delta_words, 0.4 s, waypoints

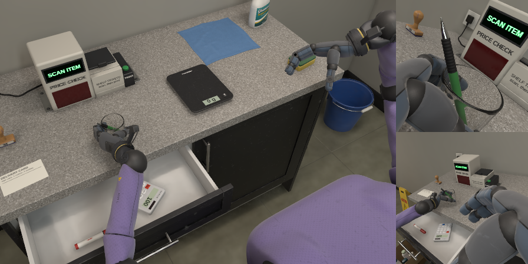R 272 551 670, -46 67 -59, -76 4 64, 83, tips 17 -11 104, 26 92 107, 7 92 107. L -252 833 757, 6 40 92, 100 0 -6, 64, tips 17 4 106, 26 -75 107, 7 -76 107. Camera 1790, 1 75 67, 100 -1 0

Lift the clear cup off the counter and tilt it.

R left 4 down 2 tipaway 1 ccw 1 close 12t500511501i500488500m500488500 L up 7 tipaway 0 close 22t502467499i500525495m500515498
